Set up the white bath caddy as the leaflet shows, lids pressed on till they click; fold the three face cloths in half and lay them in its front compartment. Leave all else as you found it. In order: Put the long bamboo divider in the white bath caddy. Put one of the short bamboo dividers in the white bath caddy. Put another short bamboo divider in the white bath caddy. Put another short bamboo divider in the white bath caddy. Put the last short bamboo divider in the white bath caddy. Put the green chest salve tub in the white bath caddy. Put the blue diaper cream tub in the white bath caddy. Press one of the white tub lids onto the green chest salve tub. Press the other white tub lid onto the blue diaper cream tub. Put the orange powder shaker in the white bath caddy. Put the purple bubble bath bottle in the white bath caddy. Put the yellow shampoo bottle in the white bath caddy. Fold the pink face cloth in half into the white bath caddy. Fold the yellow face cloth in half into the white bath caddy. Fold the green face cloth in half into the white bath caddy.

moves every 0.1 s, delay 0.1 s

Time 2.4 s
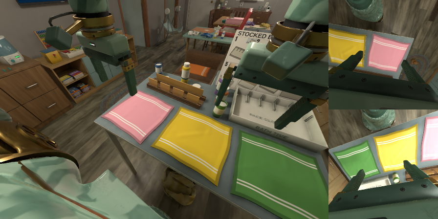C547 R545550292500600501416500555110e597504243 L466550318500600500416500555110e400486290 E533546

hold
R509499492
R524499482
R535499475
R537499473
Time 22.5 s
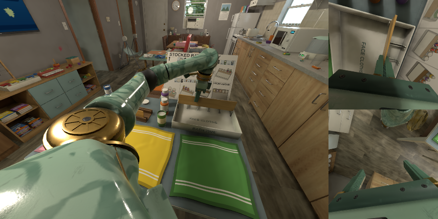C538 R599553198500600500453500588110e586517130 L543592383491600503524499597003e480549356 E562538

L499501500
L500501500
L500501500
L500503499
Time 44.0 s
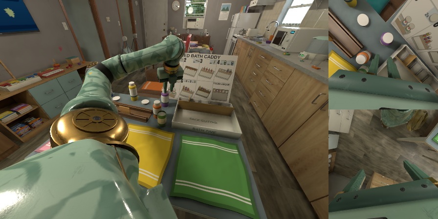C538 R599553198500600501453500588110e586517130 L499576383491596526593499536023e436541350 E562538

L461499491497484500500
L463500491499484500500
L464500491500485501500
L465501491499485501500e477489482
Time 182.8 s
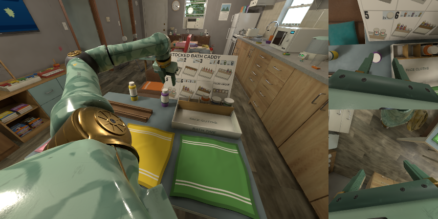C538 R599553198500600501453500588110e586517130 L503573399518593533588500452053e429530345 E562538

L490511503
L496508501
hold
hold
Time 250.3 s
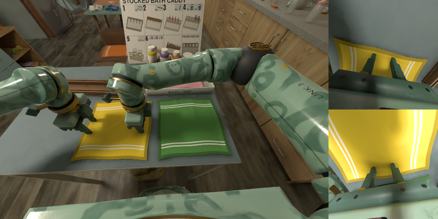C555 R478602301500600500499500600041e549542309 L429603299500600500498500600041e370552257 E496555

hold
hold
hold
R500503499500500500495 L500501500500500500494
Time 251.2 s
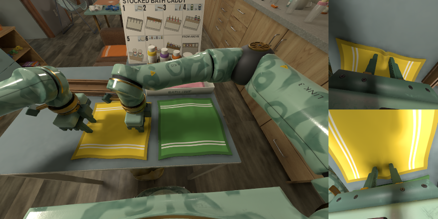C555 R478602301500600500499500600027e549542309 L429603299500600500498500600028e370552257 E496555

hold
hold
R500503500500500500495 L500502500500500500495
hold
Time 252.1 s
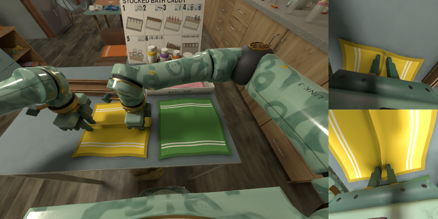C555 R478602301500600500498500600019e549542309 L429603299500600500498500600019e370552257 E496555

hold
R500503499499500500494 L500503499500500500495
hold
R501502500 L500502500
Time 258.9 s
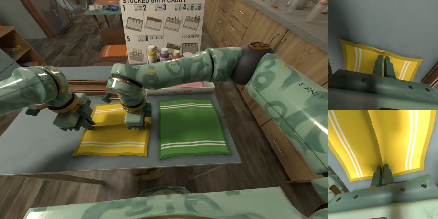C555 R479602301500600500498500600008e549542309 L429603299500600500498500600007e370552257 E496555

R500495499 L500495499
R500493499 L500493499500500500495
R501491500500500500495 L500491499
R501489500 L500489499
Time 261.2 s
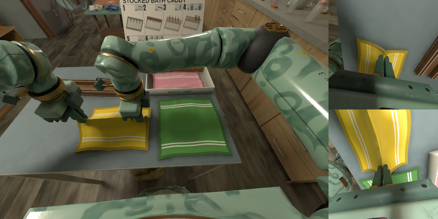C555 R479589301500600500498500600004e550533309 L429589299500600500498500600004e370545258 E496555

R500485499502499500500 L500485499503499500500
R500482499503498500500 L500481499503499501500
R500480499503498500500 L500480499503499501500
R501479500504499500500 L501480500504499500500
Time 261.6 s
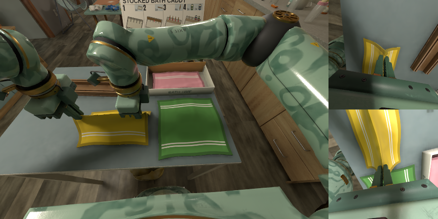C555 R479581301500600504496496600004e549527309 L429581299499600504496496600004e369540258 E496555

R501479501505500500500 L500479501505499500500
R501479501506500500500 L500479501506500500500
R502480503507500500500 L502480503506500500500
R503481505507500500500 L504482504506500501500
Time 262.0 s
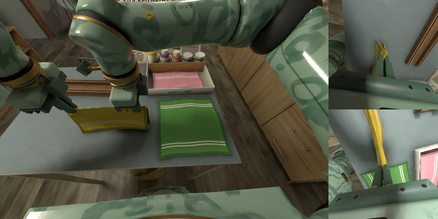C555 R479572301499599513496487599004e550519307 L429572300500599513496487599004e369536257 E496555

R505485505505500500500 L505486505506500501500
R505490505504500500500 L505490505505500500500
R503495503
L500498501
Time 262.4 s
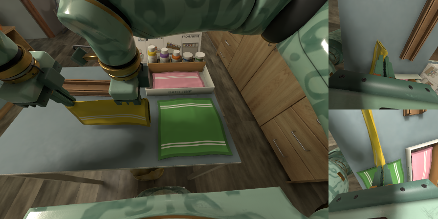C555 R481567303499598519496481598004e551515306 L431568301499598519496481598004e370534259 E496555

hold
hold
hold
hold
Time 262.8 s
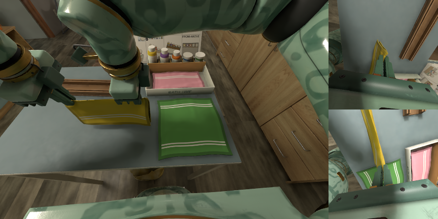C555 R481567303499598519496481598004e551515306 L431568302499598519496481598004e370534259 E496555

hold
R501500500501500500500
hold
hold
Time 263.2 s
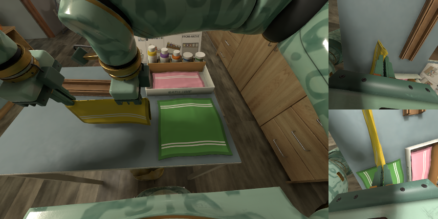C555 R481567304499598519496481598004e551515306 L431568302499598519496481598004e370534259 E496555

R500499499
hold
hold
hold
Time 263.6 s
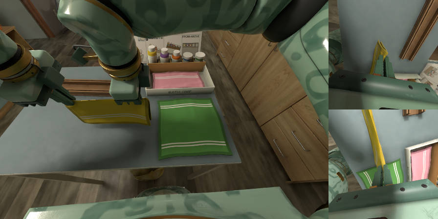C555 R481567303499598519496481598004e551515306 L431568302499598519496481598004e370534259 E496555

hold
hold
hold
hold
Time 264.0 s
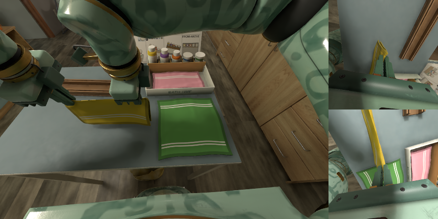C555 R481567303499598519496481598004e551515306 L431568302499598519496481598004e370534259 E496555

hold
hold
hold
hold
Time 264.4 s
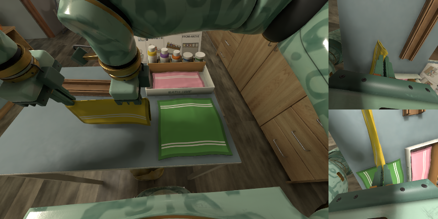C555 R481567303499598519496481598004e551515306 L431568302499598519496481598004e370534259 E496555

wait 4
R504497504501500500500 L504497503501500500500
R508494509502499500500e510500501 L508495508502500500500
R513492513503499500500 L513492513503500501500
R516491516503500500500 L516490516504499501500
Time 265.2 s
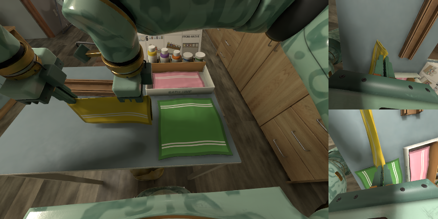C555 R482566305499598520496480598004e553515307 L433567303499598520496480598004e371534261 E496555

R517490518504500500500 L518489517505499500500
R518491518504500500500 L519490517505500500500
R519493517504500500500 L519493516504500500500
R519495517504499500500 L519495516504500500500
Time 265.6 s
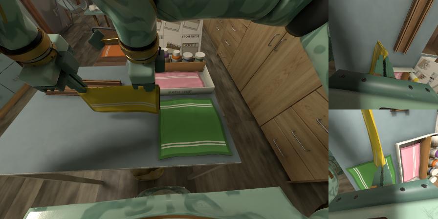C555 R491562314499597526496474597004e564512306 L441562312498597526495474596004e379530272 E496555

R520496516503499500500 L521496515
R522497515503500500500 L523497514503500499500
R524497515 L524498514503500499500e520502519
R526497515502500500500 L525498514503500500500e523502520
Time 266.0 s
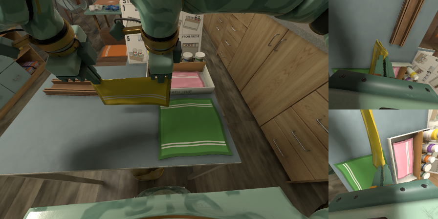C555 R499561320498596529495471595004e571512305 L449561318498596529495471595004e385529278 E496555

R526498514503500500500 L526497513503500500500
R527498513503500500500 L527497512503500500500
R527498513502500499500 L527498512503500500500
R527498513502500499500 L527498513503500500500
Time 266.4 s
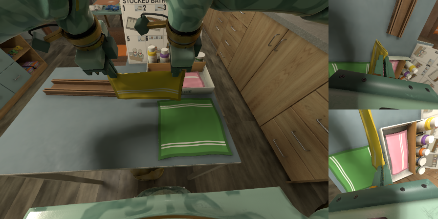C555 R512560327498594533495467594004e585512302 L462561325498594533495467594004e398529289 E496555

R527498513503500500500 L527498513503500500500
R527497514503500500500 L527498513503500500500
R525498514503500500500 L525498513503500499500
R524498514 L524498513503500499500e523504510
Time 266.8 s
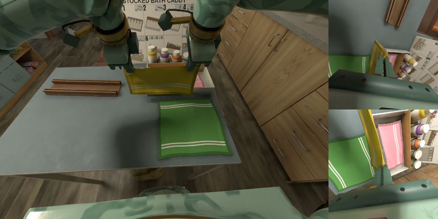C555 R522560333498593535494465593004e593513298 L473560330497593536495464593004e406528293 E496555

R522499514502500500500 L522498513503500500500e523505509
R521498515503500500500 L520498514503500500500
R518498515503500500500 L517498515503500500500
R515499516503500500500 L515499516503500500500
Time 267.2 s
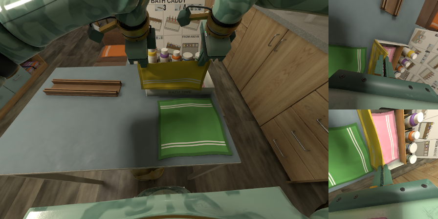C555 R533559340498592539494461592004e602515294 L484560337497592539495461592004e419529298 E496555

R512499517503500500500 L512499517503500500500
R510499518 L509499518503500500500
R506499519502500500500 L505499520503500499500
R503499521503500500500 L503499521503500499500
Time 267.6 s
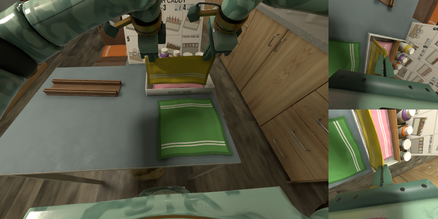C555 R538559348497591541495459591004e603516294 L489560345497591542495458591004e425531300 E496555

R502500523503500500500 L502499524503500500500
R502500526503500500500 L502500526503500500500
R502501527 L502500527503500500500
R501501527503500500500 L501500528503500500500
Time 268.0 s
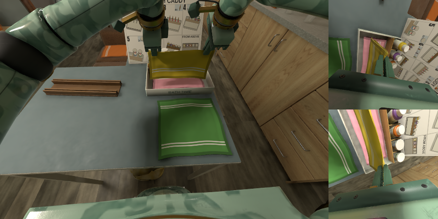C555 R539559358498590544494456590004e601517296 L490560355497590544495456590004e429533300 E496555

R501501527 L500502527503500500500
R501503525503500501500 L500503526503500500500
R500506523 L499506524
R499510521 L499509522502500500500
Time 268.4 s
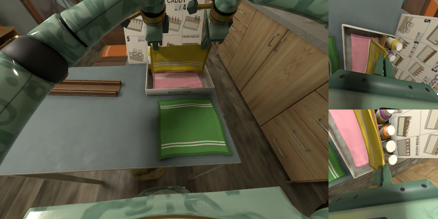C555 R540561371497589546495453588004e595520300 L490562368497589546495454589004e438536301 E496555

R498515518 L499515518
R499519513 L499519513
R499518507 L499517508
R500514502 L499512504
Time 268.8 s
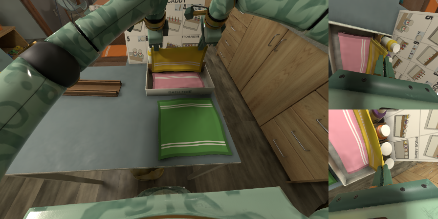C555 R540568378497588547495453588004e592525302 L490569375497588547495453588004e441539301 E496555

R500506500 L499507501
R500501499
hold
L500499499
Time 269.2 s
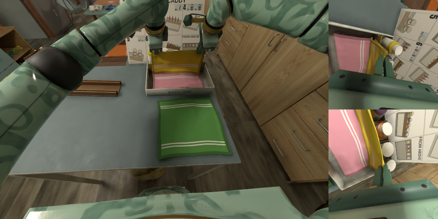C555 R539571379497588547495453588004e592526302 L490572376497588547495453588004e441540301 E496555

hold
hold
hold
R499498500
hold
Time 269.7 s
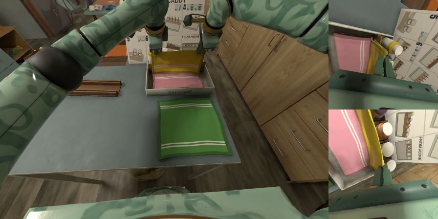C555 R539571379497588547495453588004e592526302 L490572376497588547495453588004e441540301 E496555

hold
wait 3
R500500499
R501501496500500500500 L500501496
R501503493499500500500 L500503493500500499500
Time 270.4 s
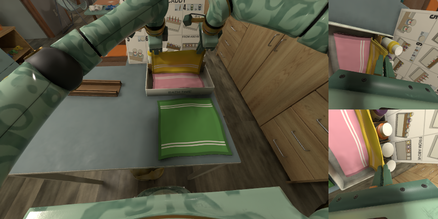C555 R539571378497588547495453588004e592526302 L490572375497588547495453588004e440541301 E496555

R501505489498500500500 L500505489499500499500
R500507487 L500507487498500500500
R500509486499500500500 L500509486498500500500
R501509486498500500500 L501509486498500500500
